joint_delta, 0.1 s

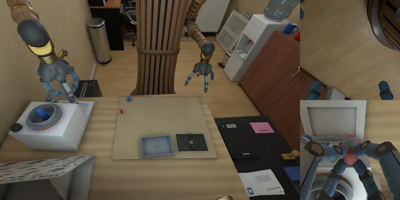R joints 77 97 -113 112 87 -67 -7, 555 -487 983, 0 0 -100, 74 67 0, 22, tips 0 -20 178, 21 0 178, 0 22 179, -20 0 179. L joints 0 -46 9 138 0 -92 95, 201 322 752, 0 11 -99, 20 -97 -10, 195, tips 0 110 179, 110 0 179, 0 -110 179, -110 0 179. Torso joints 421. Base. Camera 1036 -111 1492, -65 4 -76, 1 100 4

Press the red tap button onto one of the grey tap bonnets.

R499495496498494502501485t500512494i483500491m500482490r518502490 B500500500
